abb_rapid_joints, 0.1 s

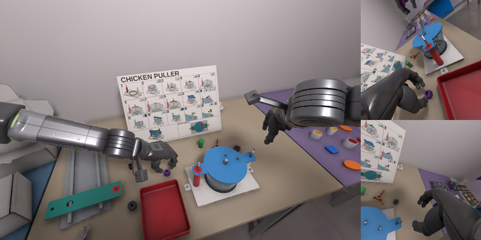R joints 133 52 -125 128 -111 76 -84, 434 -235 203, 4 -2 -100, 94 -34 5, 42, tips 15 18 124, 24 75 125, 6 75 126, -10 40 66, -21 39 59. L joints 106 45 -127 124 51 -28 46, 386 87 45, 4 -4 -100, -58 81 -5, 25, tips 15 -28 124, 23 -67 125, 6 -69 125, -10 -40 65, -22 -39 59. Torso joints 328. Base. Camera 85 7 548, 75 6 -66, 8 -100 0
T_ROB_R: MoveAbsJ [132.7,52.1,-124.9,128.0,-111.4,76.2,-83.8], vmax, fine, tool0;
T_ROB_R: g_MoveTo 42.0;
T_ROB_R: Set_thumb [14.7,18.5,124.3];
T_ROB_R: Set_index [24.0,75.4,125.4];
T_ROB_R: Set_middle [6.5,75.5,125.6];
T_ROB_R: Set_ring [-10.1,40.3,65.8];
T_ROB_R: Set_little [-21.1,39.5,59.3];
T_ROB_L: MoveAbsJ [105.6,45.3,-127.2,124.2,51.3,-28.2,46.3], vmax, fine, tool0;
T_ROB_L: g_MoveTo 25.3;
T_ROB_L: Set_thumb [15.3,-27.7,123.8];
T_ROB_L: Set_index [23.4,-67.1,124.8];
T_ROB_L: Set_middle [5.9,-68.7,124.7];
T_ROB_L: Set_ring [-9.8,-40.0,65.0];
T_ROB_L: Set_little [-21.5,-39.1,58.7];
Set_torso [327.9];
Set_base [0.0,0.0,0.0];

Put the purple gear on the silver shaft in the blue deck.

T_ROB_R: MoveAbsJ [130.0,62.3,-122.6,127.3,-112.2,64.7,-110.0], vmax, fine, tool0;
T_ROB_R: g_MoveTo 42.1;
T_ROB_R: Set_thumb [14.5,18.5,124.3];
T_ROB_R: Set_index [23.9,75.5,125.4];
T_ROB_R: Set_ring [-10.2,40.3,65.6];
T_ROB_R: Set_little [-20.8,39.5,59.4];
T_ROB_L: MoveAbsJ [105.9,45.2,-127.2,124.2,51.6,-28.3,46.3], vmax, fine, tool0;
T_ROB_L: g_MoveTo 31.6;
T_ROB_L: Set_thumb [15.1,-23.5,124.3];
T_ROB_L: Set_index [23.4,-69.8,124.9];
T_ROB_L: Set_middle [5.9,-70.9,124.8];
T_ROB_L: Set_ring [-9.9,-40.0,66.8];
T_ROB_L: Set_little [-21.5,-39.1,60.1];
Set_torso [326.8];
Set_base [-0.1,0.0,0.0];
